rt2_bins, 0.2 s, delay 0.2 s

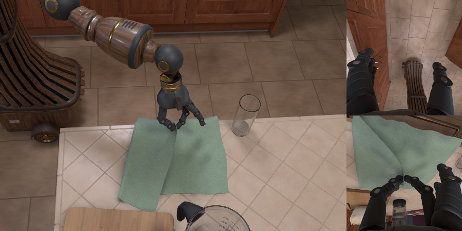R 587 -737 981, 11 -29 -95, 96 27 3, 0, tips 0 -11 146, 23 77 145, 0 6 148, -23 78 145. L 698 236 1062, 0 0 -100, 0 -100 0, 126, tips 0 76 145, 23 -74 147, 0 -74 147, -23 -74 147. Camera 449 -1381 2036, 11 54 -84, 99 -10 6

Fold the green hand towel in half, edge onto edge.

0 149 140 133 124 123 153 255 128 128 128 128 128 128 128 128 128 128 128 128 128 128 128 128 128 128 0 128 128 128 128 128 128 128 128 128 128 128 128
